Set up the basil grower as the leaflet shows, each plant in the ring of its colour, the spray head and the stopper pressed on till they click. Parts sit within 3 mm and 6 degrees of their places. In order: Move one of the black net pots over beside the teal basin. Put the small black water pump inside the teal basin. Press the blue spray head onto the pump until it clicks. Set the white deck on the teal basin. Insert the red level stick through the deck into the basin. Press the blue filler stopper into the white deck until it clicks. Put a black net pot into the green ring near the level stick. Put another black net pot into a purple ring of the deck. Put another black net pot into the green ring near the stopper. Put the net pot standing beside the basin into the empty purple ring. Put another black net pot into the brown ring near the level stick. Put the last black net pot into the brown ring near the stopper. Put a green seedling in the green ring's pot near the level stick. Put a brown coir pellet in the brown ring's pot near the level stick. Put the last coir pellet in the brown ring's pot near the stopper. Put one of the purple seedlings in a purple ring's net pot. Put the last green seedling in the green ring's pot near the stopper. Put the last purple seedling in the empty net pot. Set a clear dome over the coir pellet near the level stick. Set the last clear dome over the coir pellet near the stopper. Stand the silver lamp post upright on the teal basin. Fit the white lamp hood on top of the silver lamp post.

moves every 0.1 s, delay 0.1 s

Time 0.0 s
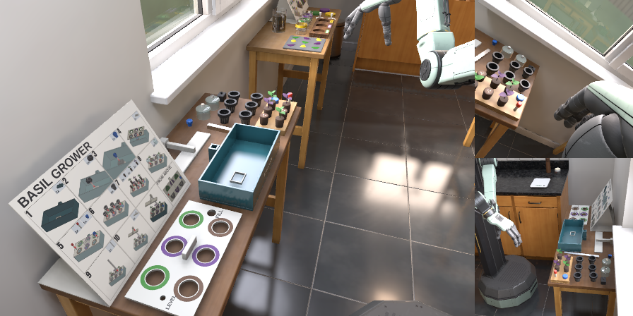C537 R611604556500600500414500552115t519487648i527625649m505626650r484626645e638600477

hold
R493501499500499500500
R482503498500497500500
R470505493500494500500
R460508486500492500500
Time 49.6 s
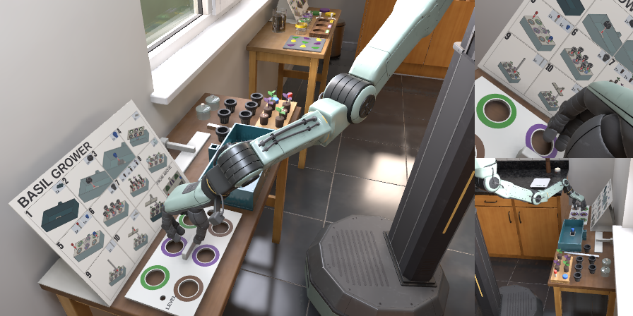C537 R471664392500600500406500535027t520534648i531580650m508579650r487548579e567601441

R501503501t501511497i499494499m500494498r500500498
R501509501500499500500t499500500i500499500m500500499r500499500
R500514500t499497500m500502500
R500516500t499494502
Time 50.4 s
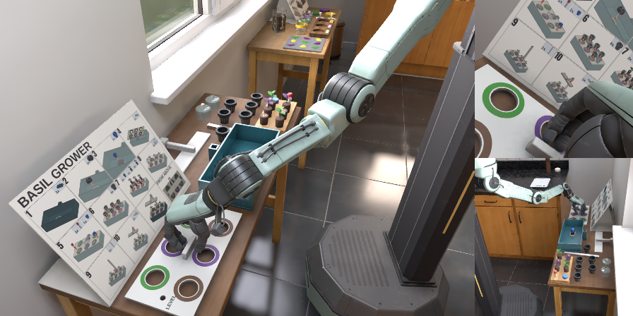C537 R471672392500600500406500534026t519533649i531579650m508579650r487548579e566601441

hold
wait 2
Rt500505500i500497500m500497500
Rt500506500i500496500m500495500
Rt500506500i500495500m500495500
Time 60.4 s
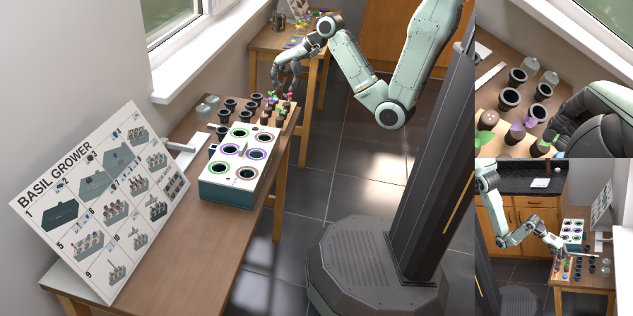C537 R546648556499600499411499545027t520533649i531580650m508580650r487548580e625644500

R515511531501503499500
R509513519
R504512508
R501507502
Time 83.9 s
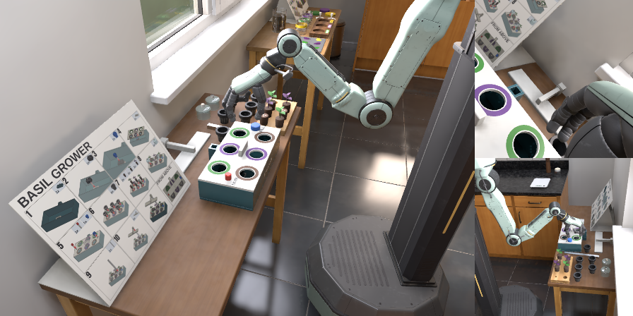C537 R507649504498600500400498498060t519516649i531596650m508596650r487548580e608642499

hold
Re502497500
Re504494499
R500501500e506493499
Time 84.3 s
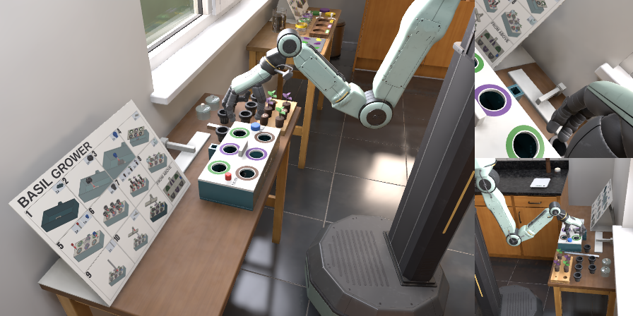C537 R507649504498600500400498498060t519516649i531596650m508596650r487548580e608641499

Re507492499
Re507489499
Re508487499
Re509486498
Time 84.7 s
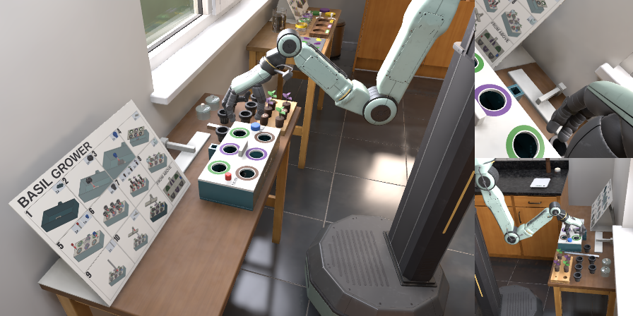C537 R507649504498600499400498498060t519516649i531596650m508596650r487548580e610637498

Re510485498
R500501500e510483498
Re510482498
Re510481498
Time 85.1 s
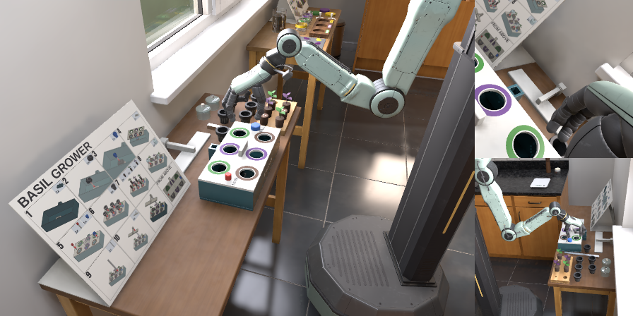C537 R507649504498600500400498498060t519516649i531596650m508596650r487548580e614630498

Re509481498
Re508481499
Re508481499
Re507481499
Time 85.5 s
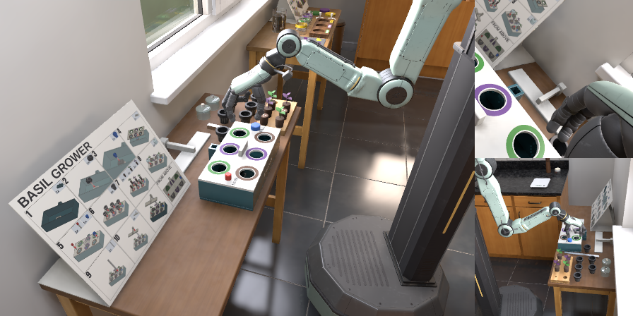C537 R507649504499600500400498498060t519516649i531596650m508596650r487548580e618621497

Re507481499
Re506481499
Re506481499
R501500500e505481499
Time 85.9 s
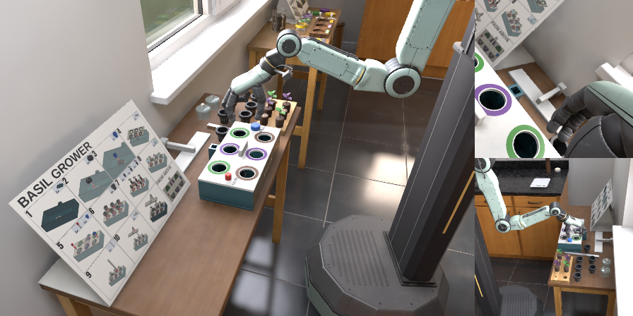C537 R507649505498600499400498498060t519516649i531596650m508596650r487548580e620613497

Re504481499
R500499500e504481499
Re503484500
Re502487500
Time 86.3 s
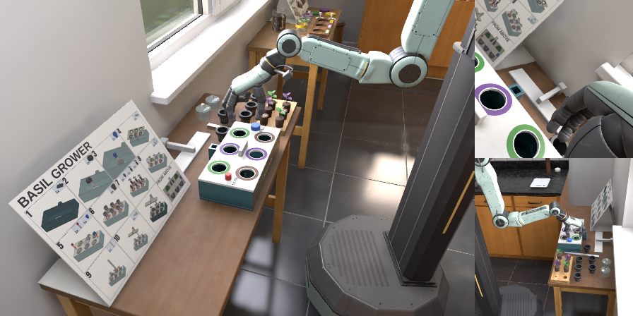C537 R507649505499600500400498498060t519516649i531596650m508596650r487548580e622604496

Re502490500
R500499500
Re501495500
hold
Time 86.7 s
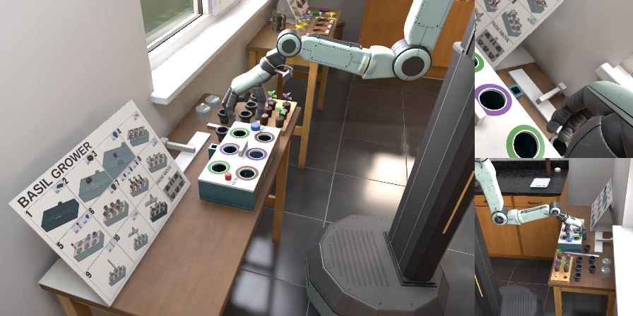C537 R507649504498600500400498498060t519516649i531596650m508596650r487548580e623600496

hold
hold
hold
R500493508500495500500
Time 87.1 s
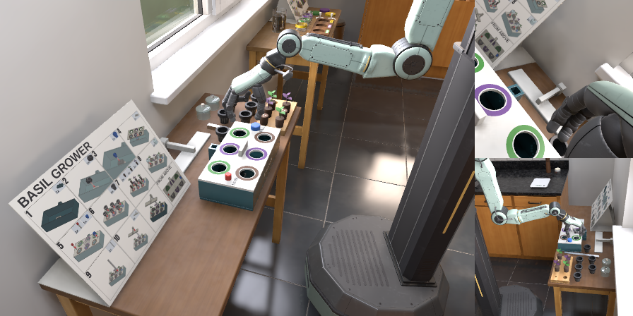C537 R507649504498600500400498498060t519516649i531596650m508596650r487548580e623599496

R501488518500489500500
R501493530500485499500
R501502539500483499500
R501508542500482499500
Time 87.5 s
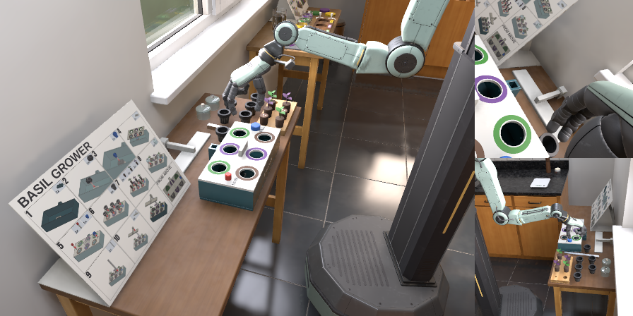C537 R508646514499600500402499480060t519516649i531596650m508596650r487548580e619599498

R501510542501482499500
R501512540501482499500
R501515539500481499500
R501518536500482500500
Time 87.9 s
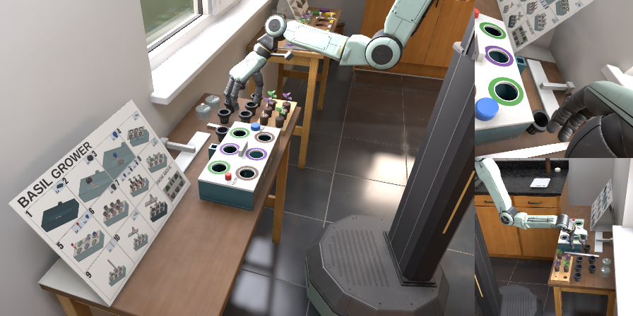C537 R508652533500600500412499453060t519516649i531596650m508596650r487548580e609596507

R501520530501484500500
R501520518501489499500
R500516507501494499500
R500508501
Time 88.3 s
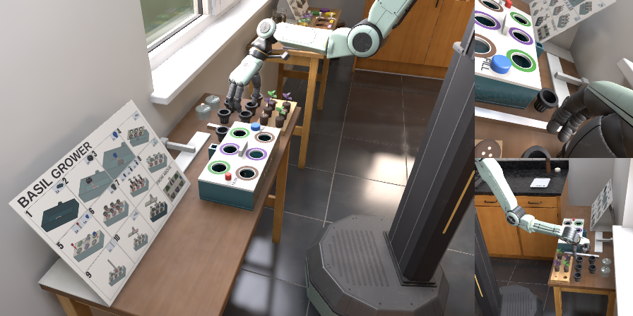C537 R508661544500600499424500435060t519516649i531596650m508596650r487548580e598591518

hold
hold
hold
R500507500
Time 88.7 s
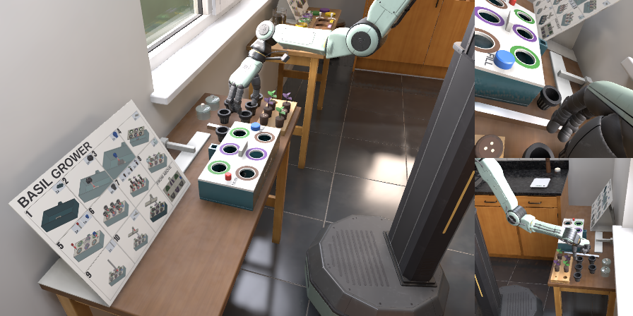C537 R508662544500600500424500435060t519516649i531596650m508596650r487548580e597591518

R500513500
R500515500499499501500
R500515500
R500512500
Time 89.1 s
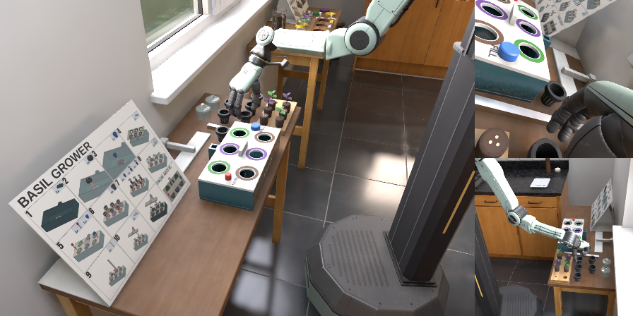C537 R508667544500600499425499434060t519516649i531596650m508596650r487548580e596590519

R499507500
R500503500
hold
hold
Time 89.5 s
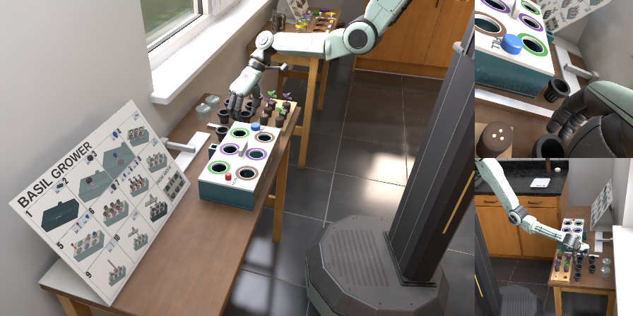C537 R508670544500600499425499434060t519516649i531596650m508596650r487548580e595590520

hold
Rt500503500i500496500m500496500
Rt500505500i500495500m500494500
Ri500495500
Rt500504500i500495500m500494500
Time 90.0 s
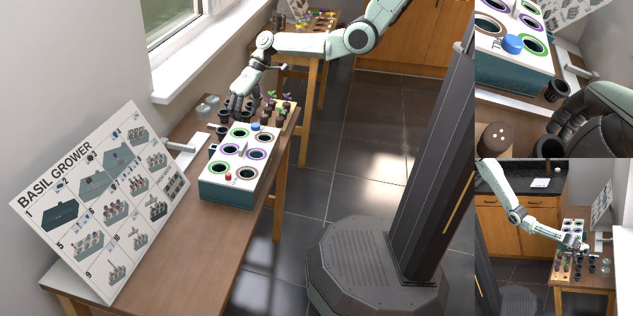C537 R508670544500600499425499434057t519518649i531594650m508594650r487548580e595590520

Rt500504500i500495500m500494500
Rt500504500i500495500m500494500
Rt500499500i500495500m500498500
Ri500495500m500500499
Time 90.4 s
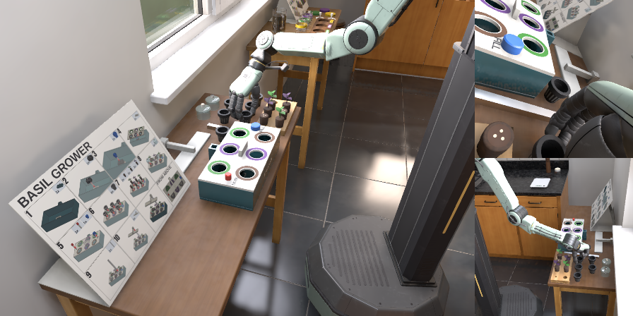C537 R508670544500600499425499434045t520522649i531587650m508586650r487548580e595590520

Rt500502500i500499500m500498499
Rt500508499i500499499m500496499r500500499
Rt501512498i499498499m500495499r500500496
Rt501512498i499496499m500495499
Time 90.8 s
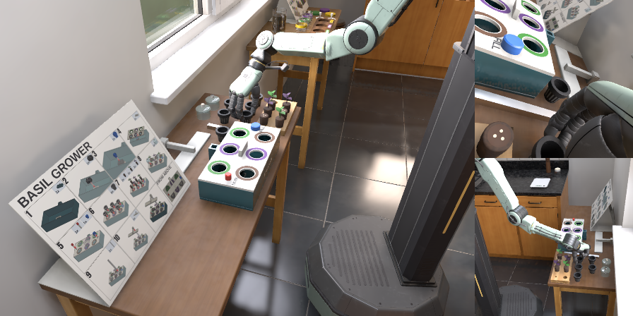C537 R508670544500600499425499434044t519522649i531585650m508585650r487548579e595590520

R500494500i499495499m500494498r500500496
R499484499r500500497
R498473493500498500500r500500497
R497463485500496500500r500500497
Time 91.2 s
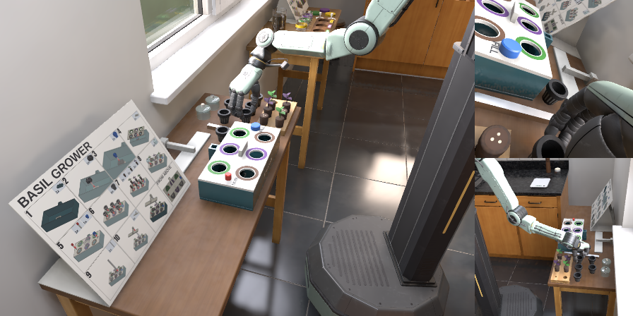C537 R508668544500600499425499434042t520524648i531585650m508585650r487548575e596590519

R495462476500496499500r500501497
R492466466500495499500
R490473458500495500500t500510499r500501497
R490480454500495500500
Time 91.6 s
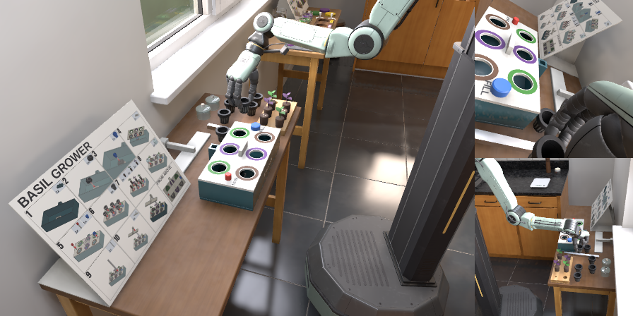C537 R506651533500600500429500429042t520524648i530585650m508585650r487549571e598592514

R489485452499495499500
R488489450499495499500r500502499
R488492450499495500500
R489495450499495501500
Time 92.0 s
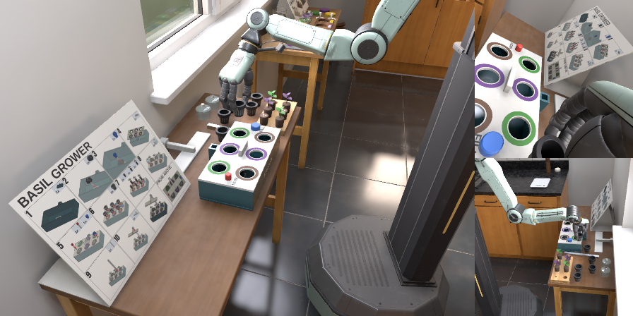C537 R501643512500600501435501424042t520524649i530585650m508585649r487550569e597593508

R489497450499495501500
R489498450500495500500
R488498450500495500500
R488499450499495501500
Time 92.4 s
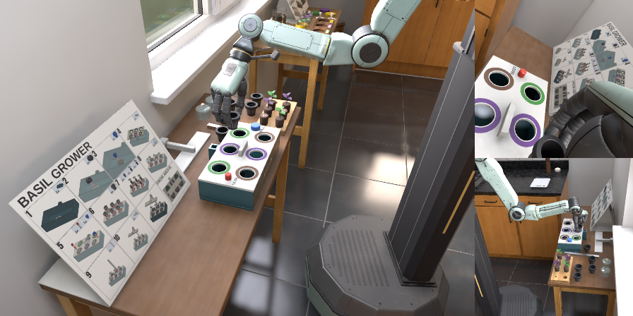C537 R496642489500600501441501419042t520524649i530585650m508585649r487551568e594592502

R489501450499495500500
R488502450499495500500
R489504453499495501500
R491507459499496501500
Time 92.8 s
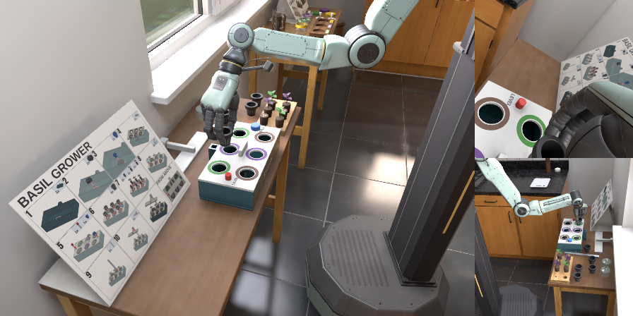C537 R490642467501600501448501415042t520524649i530585650m508585649r487551568e587590495

R494510471499497501500
R496512486
R499511496
hold
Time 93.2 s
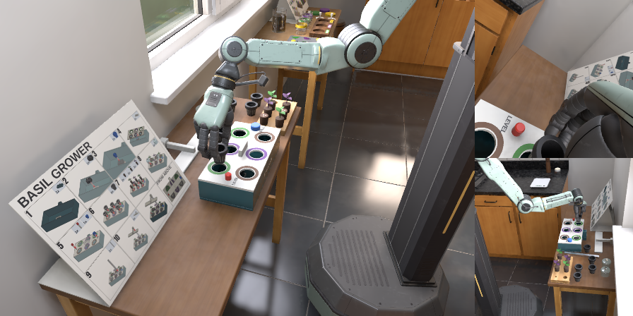C537 R487645454500600501452501412042t520524649i530585650m508585649r487551568e583588491

hold
hold
hold
R499508500500497501500
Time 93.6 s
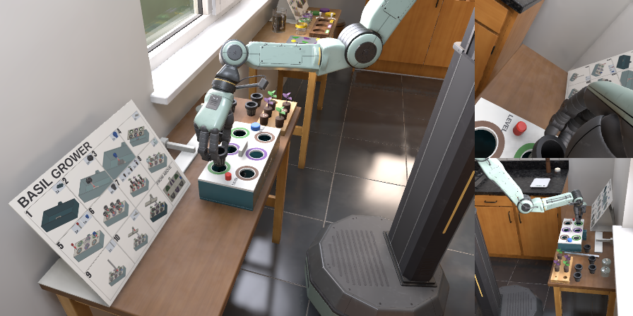C537 R487648453500600500452500412042t520524649i530585650m508585649r487551568e583588491

R499515500500495502500
R499518500500497502500
R500517500
R501513500
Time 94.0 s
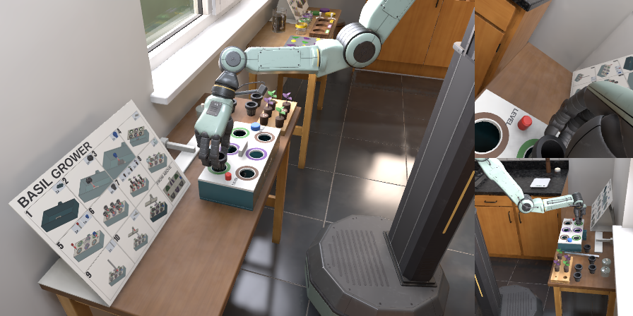C537 R487653453498600500456499410042t520524649i530585650m508585649r487551568e582587491

R500508500
hold
R500501500
hold
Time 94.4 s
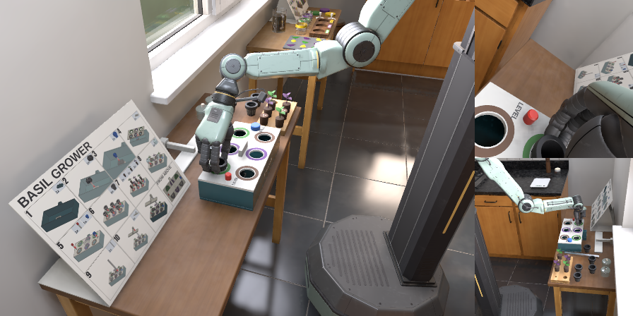C537 R487657453497600500456499410042t520524649i530585650m508584649r487551568e582587491

hold
Rt499505499i500498500m500497499
Rt501500500i500499500m500499500
Rt500499500i500501500m500501500
Rt500499500
Rt500499500i500501500m500501500
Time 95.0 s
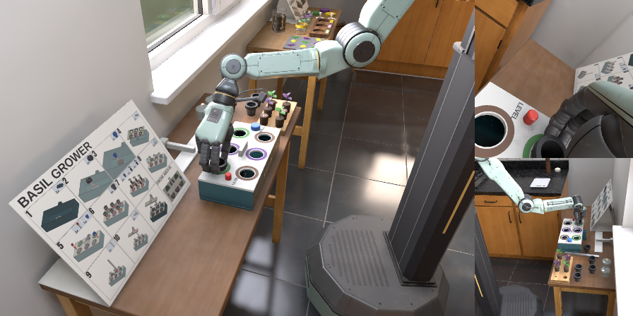C537 R487657453497600500456499410044t520523649i531586650m508585650r487551568e582587491

Rt500498500i500501500m500501500
Rt500494500i500506500m500505500r500500501
Rt500490500i500510500m500511500r500498505
Rt500490500i500508500m500509500r500497508
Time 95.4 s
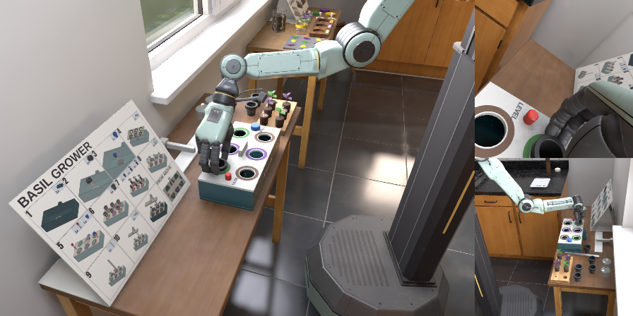C537 R487657453497600500456499410050t520520649i531590650m508589650r487551569e582587491

Rt500492500i500504500m500505500r500498508
Rr500499506
hold
R500495501t500499500r500500502
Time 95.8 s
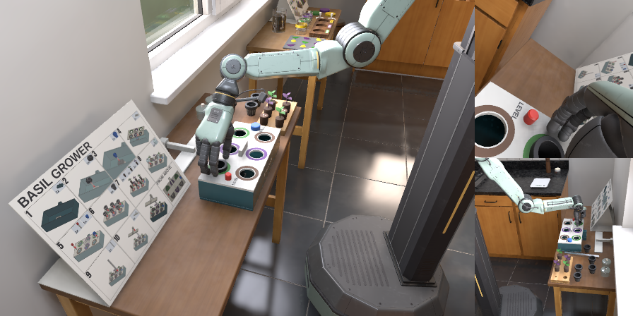C537 R487657453497600500456499410065t520512649i531596650m508597650r487548578e582587491

R501484503t500501500
R503479514500502500500t500504500i500499500m500499500
R508483533500505500500t500509500i500497500m500497500r500500498
R513489547500507499500t500503500i500501500m501500500r500500501
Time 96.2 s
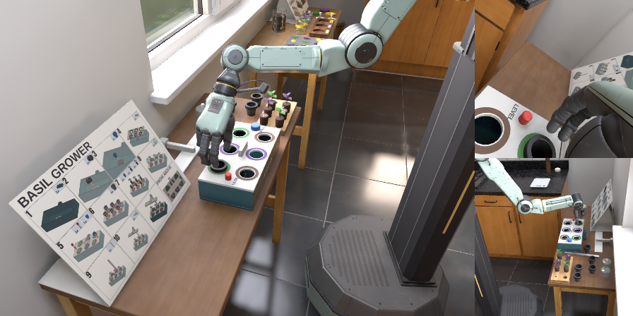C537 R488651458497600500454499411063t520514649i531596650m508596650r487548579e584588492

R514494551500508499500t500501500i500501500m500501500r500500501
R514497553500509499500
R514499553500509499500
R514499553500509499500
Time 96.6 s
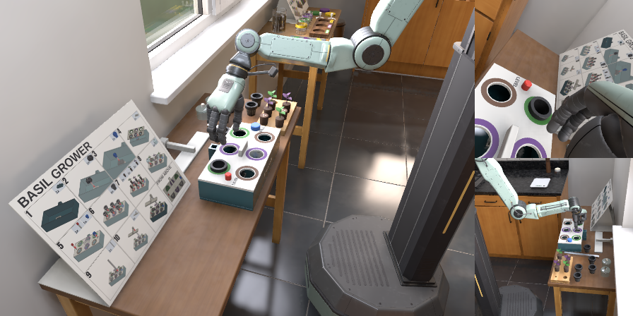C537 R494648481498600500443499418061t520516649i531596650m508596650r487548580e593592498

R514500553501509499500
R514500554501509499500
R514501554501509499500
R513501554501509499500
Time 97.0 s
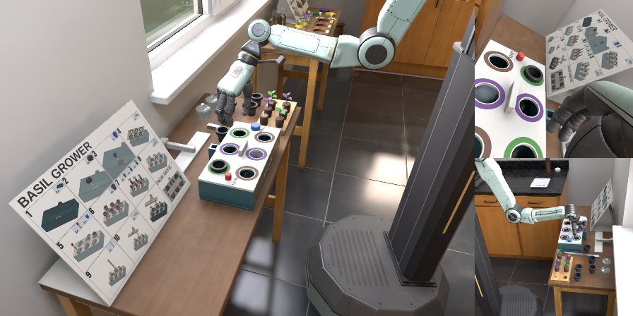C537 R501648504498600500432499427061t520516649i531596650m508596650r487549580e600594504

R513501554500509499500
R514502554500509499500
R514503554501509499500
R514503553501509499500
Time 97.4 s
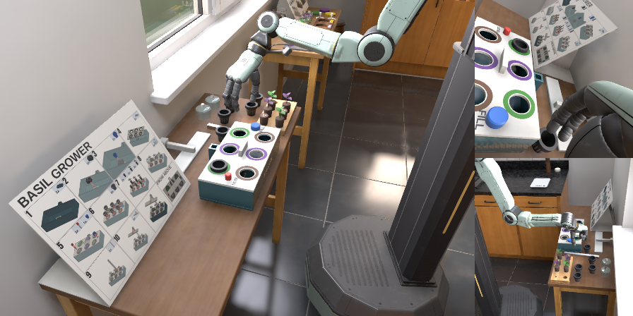C537 R507648528499600499422499437061t520516649i531596650m508596650r487549580e603595509

R514503553501509499500
R514504553501509499500
R514505553501509500500
R513507552501508500500
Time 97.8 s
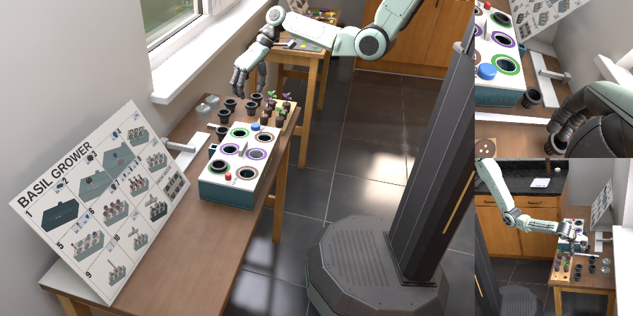C537 R513650552499600500414499448061t520516649i531596650m508596650r487549580e603593516

R513510552500509499500
R512513548501509499500
R511518540501507499500
R508519527501505500500
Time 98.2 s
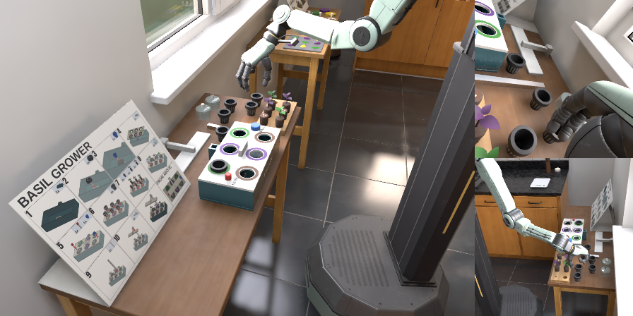C537 R518654572500600499409499459061t520516649i531596650m508596650r487549580e602590526

R503517513501503500500
R501512504501502500500
R500505500
R500501499
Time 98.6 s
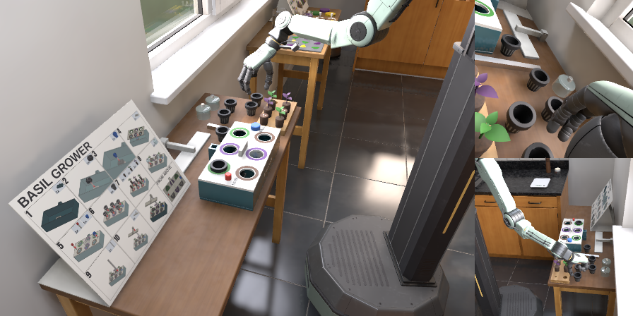C537 R521662579500600500407500464061t520516649i531596650m508596650r487549580e601588530

hold
hold
R499510500
R499520500
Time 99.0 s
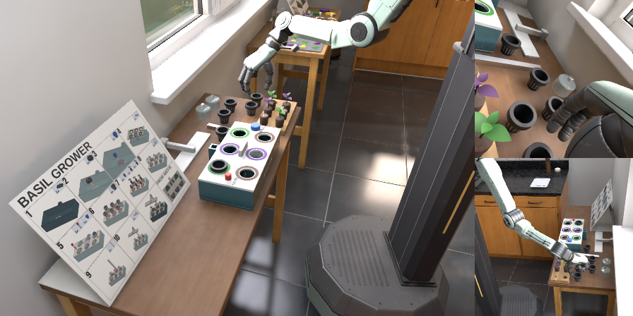C537 R521662579500600500407500464061t520516649i531596650m508596650r487549580e601589530

R499519500
R500514500
hold
R501501500
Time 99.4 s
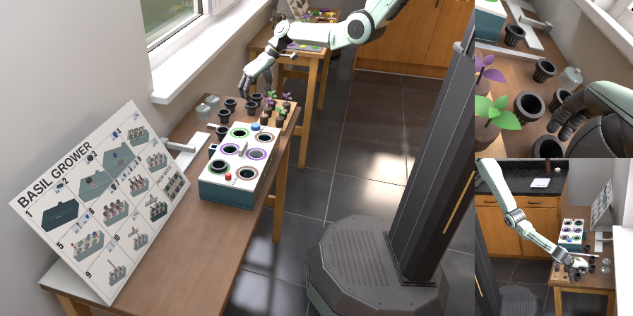C537 R520670579500600500407500464061t520516649i531596650m508596650r487549580e599587532

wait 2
Rt500502500i500498500m500498500
Rt500505500i500495500m500495500
hold
Rt500504500i500495500m500495500
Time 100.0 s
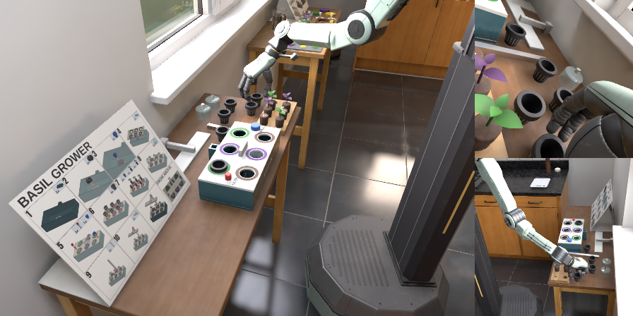C537 R520670579500600500407500464057t520518649i531594650m508594650r487549580e600587532

Rt500504500i500495500m500495500
Ri500495500m500495500
Rt500504500i500495500m500495500
Rt500499500i500499500m500495500
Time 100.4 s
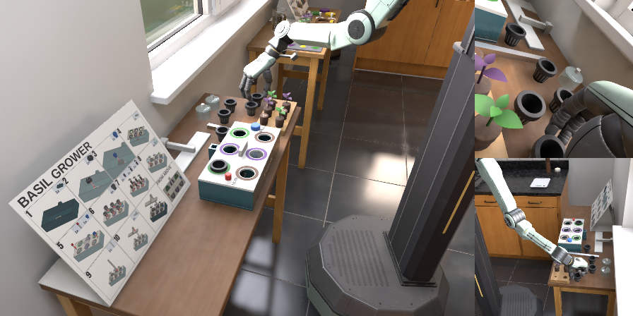C537 R520670579500600500407500464046t520523649i531588650m508588650r487549580e600587532

Ri500501500m500495500
Rt500502500i500498500m500499500
Rt500508499i500496499m500499499r500500498
Rt500512498i499494499m500498498r500500496
